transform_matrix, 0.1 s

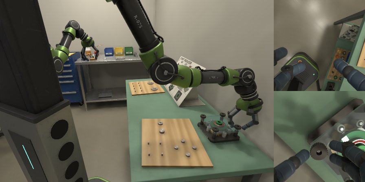R 353 -692 80, 0 11 -99, 2 99 11, 30, tips 0 -24 145, 12 24 147, -12 23 146. L 512 279 307, 18 3 -98, 66 -75 10, 57, tips 0 31 145, 12 -57 147, -12 -29 147. Base. Camera -345 -508 515, 82 40 -41, 42 -91 -3
right matrix: -1.000 0.021 0.003 0.353 0.021 0.993 0.113 -0.692 0.000 0.113 -0.994 0.080; gripper: 0.030; thumb: 0.000 -0.024 0.145; index: 0.012 0.024 0.147; middle: -0.012 0.023 0.146
left matrix: 0.733 0.657 0.176 0.512 0.663 -0.748 0.029 0.279 0.151 0.096 -0.984 0.307; gripper: 0.057; thumb: 0.000 0.031 0.145; index: 0.012 -0.057 0.147; middle: -0.012 -0.029 0.147
base: 0.000 0.000 0.000

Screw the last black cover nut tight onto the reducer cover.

right matrix: -0.960 -0.280 -0.024 0.353 -0.281 0.955 0.094 -0.693 -0.004 0.097 -0.995 0.078; gripper: 0.031
left matrix: 0.733 0.657 0.177 0.512 0.663 -0.748 0.028 0.279 0.150 0.097 -0.984 0.307; middle: -0.012 -0.030 0.147
